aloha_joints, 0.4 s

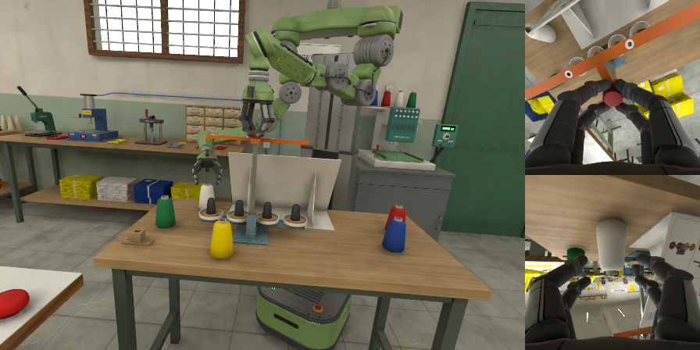R joints 55 -13 37 53 -162 109 -51, 429 -343 113, 58 57 -59, -70 71 0, 70, tips 18 -43 147, 18 43 146, -18 43 147, -18 -43 146. L joints -23 21 72 15 127 138 62, 570 -7 361, 0 0 -100, -4 100 0, 4, tips 19 10 146, 18 -10 146, -18 -10 146, -18 12 146. Torso joints 841. Base. Camera 1292 477 452, -82 -51 -25, -54 84 6
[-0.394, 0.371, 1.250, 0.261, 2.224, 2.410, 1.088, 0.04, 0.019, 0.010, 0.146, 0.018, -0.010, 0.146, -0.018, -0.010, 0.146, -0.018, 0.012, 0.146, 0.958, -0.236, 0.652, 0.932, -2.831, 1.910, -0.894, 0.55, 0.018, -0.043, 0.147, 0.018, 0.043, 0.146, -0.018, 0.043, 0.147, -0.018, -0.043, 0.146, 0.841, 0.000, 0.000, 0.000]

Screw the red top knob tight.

[-0.398, 0.376, 1.282, 0.214, 2.234, 2.392, 0.248, 0.00, 0.019, 0.003, 0.143, 0.018, 0.002, 0.141, -0.018, 0.001, 0.141, -0.018, 0.001, 0.141, 0.959, -0.241, 0.658, 0.938, -2.834, 1.916, -0.892, 0.55, 0.018, -0.043, 0.147, 0.018, 0.042, 0.146, -0.018, 0.043, 0.147, -0.018, -0.043, 0.146, 0.839, 0.000, 0.000, 0.000]
